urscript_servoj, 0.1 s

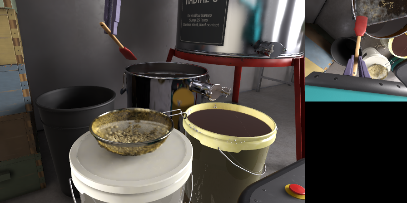R joints -17 98 298 10 -99 71, 810 273 609, -6 16 -99, -80 -60 -5, 17. Torso joints 242. Camera 19 543 632, 82 -47 -33, -49 -87 1
servoj([-0.2891, 1.7082, 0.298, 0.1691, -1.7197, 1.2312])
rq_move(222)
set_torso([0.242])

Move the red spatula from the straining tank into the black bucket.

servoj([-0.3246, 1.6966, 0.309, 0.3062, -1.6767, 1.4282])
rq_move(255)
